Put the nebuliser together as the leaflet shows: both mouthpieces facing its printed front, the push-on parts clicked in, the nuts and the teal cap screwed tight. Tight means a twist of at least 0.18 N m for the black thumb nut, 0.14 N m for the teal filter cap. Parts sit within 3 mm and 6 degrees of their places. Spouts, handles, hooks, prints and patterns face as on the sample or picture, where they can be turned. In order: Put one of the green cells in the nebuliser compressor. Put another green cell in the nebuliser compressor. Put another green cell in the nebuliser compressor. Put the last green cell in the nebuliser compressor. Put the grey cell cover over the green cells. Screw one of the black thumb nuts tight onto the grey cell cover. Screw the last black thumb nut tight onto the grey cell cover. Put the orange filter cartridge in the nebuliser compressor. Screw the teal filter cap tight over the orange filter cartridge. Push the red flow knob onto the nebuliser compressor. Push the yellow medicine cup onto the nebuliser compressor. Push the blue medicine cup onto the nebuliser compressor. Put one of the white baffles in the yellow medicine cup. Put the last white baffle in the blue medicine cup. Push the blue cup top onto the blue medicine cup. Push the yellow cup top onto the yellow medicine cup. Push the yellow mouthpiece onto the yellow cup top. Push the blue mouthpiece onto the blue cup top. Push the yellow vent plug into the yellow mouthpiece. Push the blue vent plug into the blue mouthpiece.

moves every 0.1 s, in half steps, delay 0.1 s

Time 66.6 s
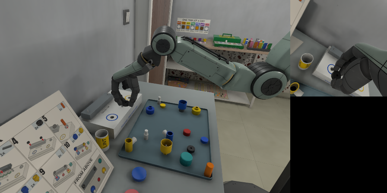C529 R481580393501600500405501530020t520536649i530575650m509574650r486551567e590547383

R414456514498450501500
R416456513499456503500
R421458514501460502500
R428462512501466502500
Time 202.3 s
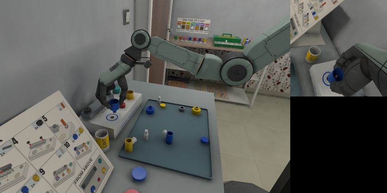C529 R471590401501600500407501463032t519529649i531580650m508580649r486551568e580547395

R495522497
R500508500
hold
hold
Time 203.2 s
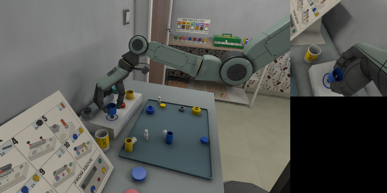C529 R470595400500600500407500463032t519529649i531580650m508580649r486551568e579547395

R500516500
R500518500
R500518500
R500516500
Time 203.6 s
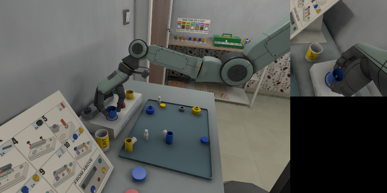C529 R470599400500600500407500463032t519529649i531580650m508580649r486551568e580547395

R500512500
hold
hold
R500506500t503516496i499491497m499494498
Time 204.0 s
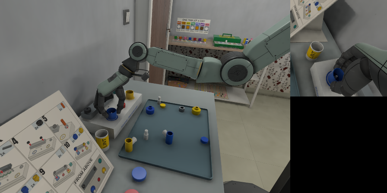C529 R470600400500600500407500463032t519529649i531580650m508580649r486551568e580547395

R500508500t504529491i498484495m499487495r500500502
R500510500t506543483i497477492m499481492r500500501
R502516499t506544483
R501522497i496476492m499480492r500500499
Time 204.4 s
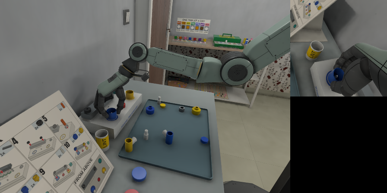C529 R470601400499600500407499463030t519530648i532579650m508579649r486551569e580547395

R499528498t506543483
R499534498499500498500
R501538497t506545482i496478493m500481492
R502540499
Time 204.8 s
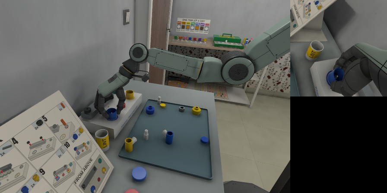C529 R470601400499600500407499463029t518529648i531578649m507578649r486551568e579547395

R501542497
R501544497
hold
R502542499
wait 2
R502522499
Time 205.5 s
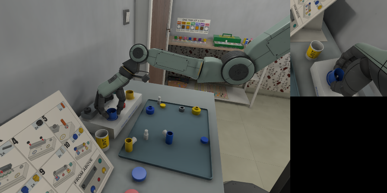C529 R470601400498600500407498463030t518529649i530577649m507578648r486551568e579547395

R502504499
R501498497
R502494499
R502494499
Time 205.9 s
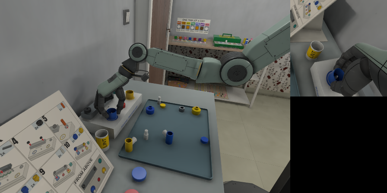C529 R470601400500600500407500463030t518529649i530578650m507578649r486551568e580548395

hold
hold
R499498498t503524493i499488496m500490496
R499500498t500501500i500499500m500499500
R502500499502498499500t500499500i500501500m500501500
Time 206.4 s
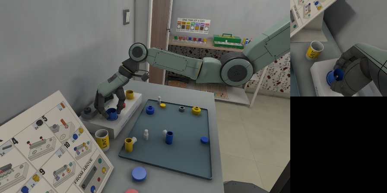C529 R470601400499600500407499463031t518529649i531578650m507578649r486551568e580547395

R502500499
R500500500499498498500i500501500m500501500
Rt500500499
R502500499t500496500i499505500m500505500r500500501
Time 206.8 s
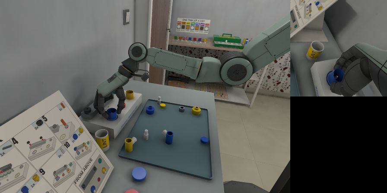C529 R470601400500600500408500462035t518526649i531580650m507581650r486551568e579547395

Rt501494500i499509500m501510500r500498505
Ri500510500m501511500r500499506
Rt501498500i501505500m501505500r500499507
R498496501r500499506
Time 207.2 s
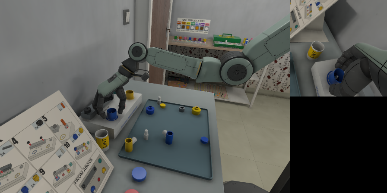C529 R470601400500600500408500462050t519521649i530590650m508591650r486550573e579547395

R500480500t501501500r500498505
R504462499m500499500r500499503
R526460488500498500500t500501500
R552468478500496500500r500500501
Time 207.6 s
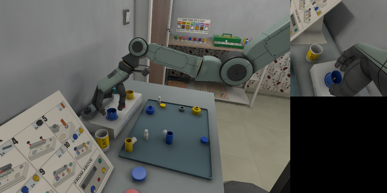C529 R471595400500600500408500461049t520522649i531590650m508590650r486548579e579547395

R575488466500496500500
R590506460500496500500
R595516456499494498500
R593518457499494498500
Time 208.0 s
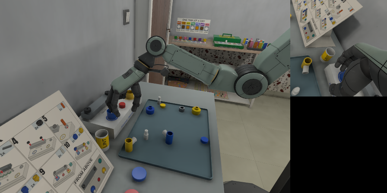C529 R488593392499600500409499459049t519522649i531590650m508590650r486548580e592557391

R584522461499494498500
R572526467
R546532480
R522536491499498498500
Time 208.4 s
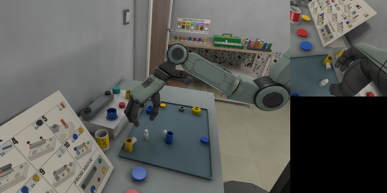C529 R506599384499600500410499456048t519522649i531590650m508590650r486548580e611566385

R506524498
hold
R500500500
hold
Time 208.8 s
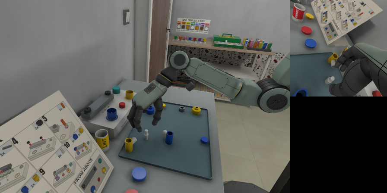C529 R506602384500600500411500455048t519522649i531590650m508590650r486548580e613567385

R502502499t500502500i500497500m500499500
R500516500t500505500i500494500m500495500
R500528500t500508500i500491500m500492500
R500530500t500511500i500494500m500490500
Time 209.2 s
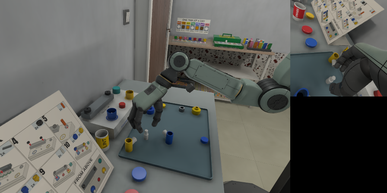C529 R506605384500600500411500455039t519527649i531584650m508585650r486548580e613567384

R500524500t500505500i500494500m500495500
R500514500t500504500i500495500m500495500
Rt500502499i500497499m500499500
Rt501514496i499493498m500493498r500500498
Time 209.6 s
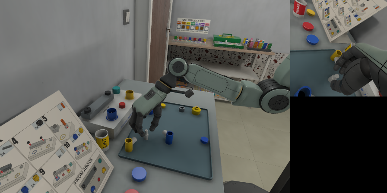C529 R506608384500600500411500455025t520534649i531577650m508578650r486548580e614567384

Rt500502500i500499500m500498500r500501500
Rt500501500i500499500m500499500r500500499
R500500500500502500500t499493502i500502501m500501501r500500501
R498500501500504500500t500500501i500497501m500497501
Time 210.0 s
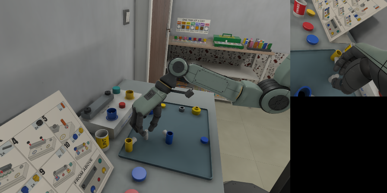C529 R506608384500600500411500455019t520538648i531575650m508576649r486549579e614567384

R498500501500502500500t500502501
R500500500500498500500t500505500i500494500m500495500
Rt500505500i500493499m500494500
R500500500500502500500t500505500i500493500m500495500
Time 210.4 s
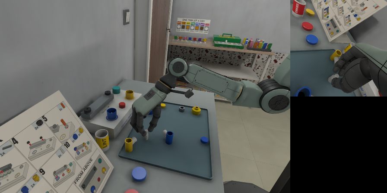C529 R506608384500600500410500456013t520540649i531571650m508572650r487548580e614567384

R500500500500502500500t500504500i500494500m500495500
R500500500500498500500t500502500i500494500m500494500
Ri500498499m500499499
Rt501506498i499497498m500498498r500500499
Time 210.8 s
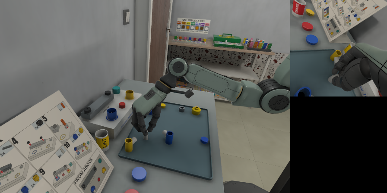C529 R506608384500600500410500455005t519541649i531564651m508566651r487548580e614567384

Rt501509497r500500496
Ri499497499m500497499
R500496500i499496499r500500496
R499480503r500500497
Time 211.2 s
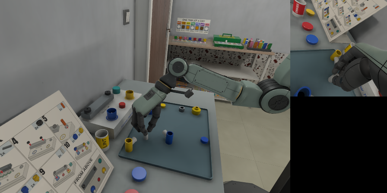C529 R506608384500600500410500455004t520544648i531565650m508567650r487549575e614567384

R497462511t500506499m500496498r500500497
R490456535r500501497
R480458558
R472460578r500501497
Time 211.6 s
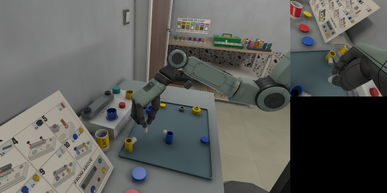C529 R505601389499600500410500455004t520543649i531565650m509567650r487549572e611566386

R467464590
R466466594
R468464594
R468464592
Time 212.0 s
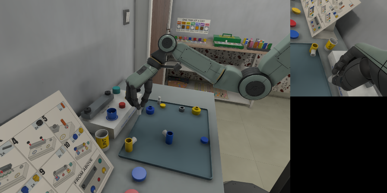C529 R497592411500600499411500455004t519543649i531565650m509567650r486550570e598559398

R468466594
R468466594
R468466592
R472472584
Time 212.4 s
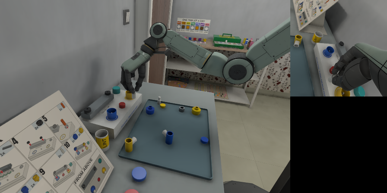C529 R490585429500600499411500455004t519543649i531565650m509567650r486550570e590551407

R476484572
R483504547
R490522522
R498520507
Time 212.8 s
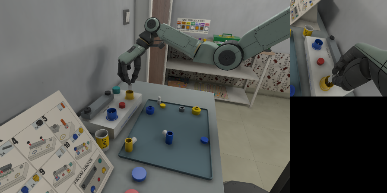C529 R486584443500600499411500455004t519543649i531565650m509567650r486550570e583542416

hold
hold
R498502501
R496504501
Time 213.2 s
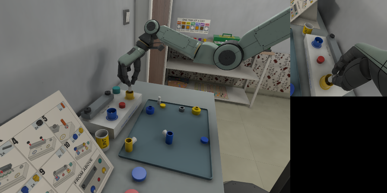C529 R486586443500600500410500455004t519543649i531565650m509567650r486550570e583541417

R496504501
R497504499
R499508498
R500514500
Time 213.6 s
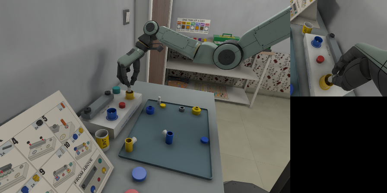C529 R485587443500600500410500455004t519543649i531565650m509567650r486550570e582541417

R500520500
R500524500
R500522500t501507498i499497499m499496498r500501499
R502520499
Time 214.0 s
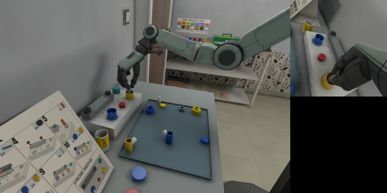C529 R485592443500600500410500455004t519543649i531565650m508567650r486550569e583542416

R500516500
R500512500
R500506500
hold
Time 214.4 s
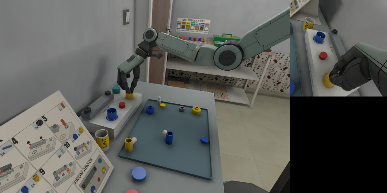C529 R485594443500600500410500455003t520543649i531565650m508567650r486551569e583542416

hold
R500498500500496500500t501505498i500497499m500497499
R500498500500494500500t500502500i500499500m500499500
R500498500500500500500t500499500i500501500m500501500
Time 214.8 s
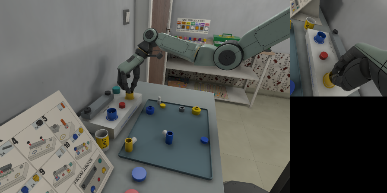C529 R485594443500600500412500453004t520543649i531565650m508567650r486551569e582541417

R500500500500504500500
Rt500499500i500501500m500501500
Rt500499500i500501500m500501500
Rt500497500i500504500m500504500
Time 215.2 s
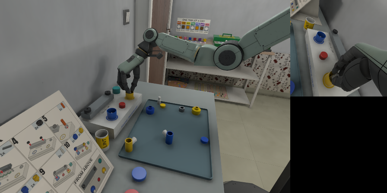C529 R485594443500600500411500455006t519542649i531567650m508568650r486551569e583542416

Rt500494500i500510500m500508500r500499503
Rt500494500r500499506
Rt500497500r500498508
Rt500502500i500499500m500499500r500499506
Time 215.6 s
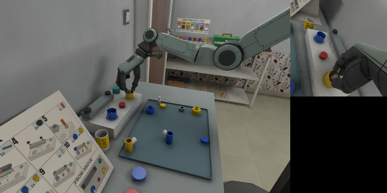C529 R485594443500600500411500455021t519536649i531576650m508576650r487549574e583542416

R500486500t500500499i499501500m500501500r500499505
R503468501t500499500
R523466506
R554482511
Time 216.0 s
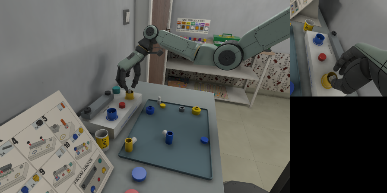C529 R487589444500600500411500455022t519536649i530577650m508577650r487548579e584543416

R580502515
R593516517
R598524518
R598526518
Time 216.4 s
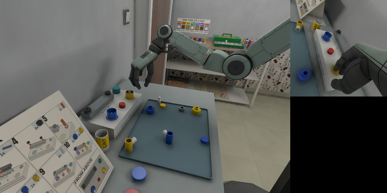C529 R506591447499600500411499455023t519535649i530577650m508577650r487548579e597553414

R589528517
R580530515
R558534511
R529538506
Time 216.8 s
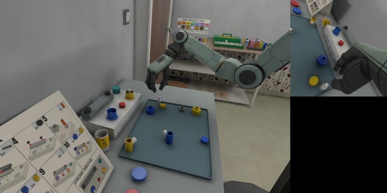C529 R523598451499600500411499455023t519535649i530577650m508577650r487548579e609559412

R509530501
R502514499
hold
hold
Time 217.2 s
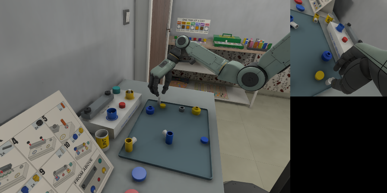C529 R524602451500600500411500455023t519535649i530577650m508577650r487548579e610560411

R500500500
R499510503
R499518503
R499522503
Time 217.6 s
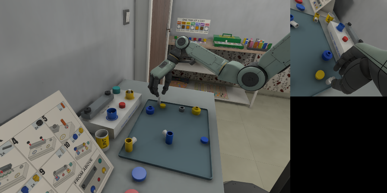C529 R524604451500600500411500455023t519535649i530577650m508577650r487548579e610560411

R499524503
R501520502
R500514500
R500508500
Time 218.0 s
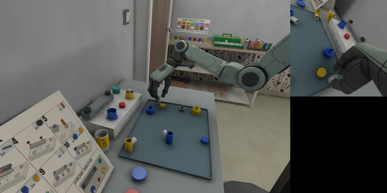C529 R524608452500600500411500455023t519535649i530577650m508577650r487548579e610560411

hold
hold
hold
R500500500500504500500t500505500i500495500m500496500
Rt500506500i500493500m500494500
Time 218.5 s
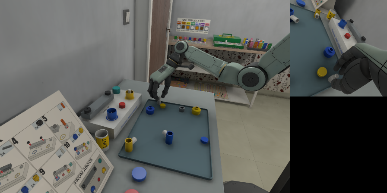C529 R524608452500600500411500455022t519535649i530577650m508577650r487548579e610560411

R499500498500500500500t500506500i500493500
R499500498500494500500t500506499i500493499m500494499
R500500500500496500500t500505500i500493500m500494500
R501500502500502500500t500502500i500495500
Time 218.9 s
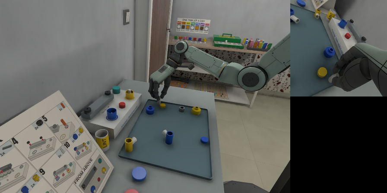C529 R524608451500600500411500454007t519542649i530569650m508569650r487548579e610560411

Rt501499500i500499499m500495500
Rt501505499i500497499m500499499
Rt501510497i499495498m500499498r500500498
Rt501508498i499496499m500500499r500500496
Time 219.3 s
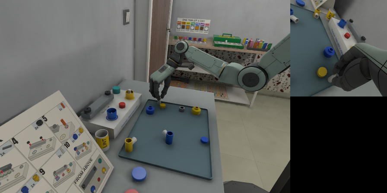C529 R524608452500600500410500455005t519542649i531567651m508566650r487548579e610560411

R499496498i499496499
R497478497m500498499r500500496
R491462490r500501497
R471456473
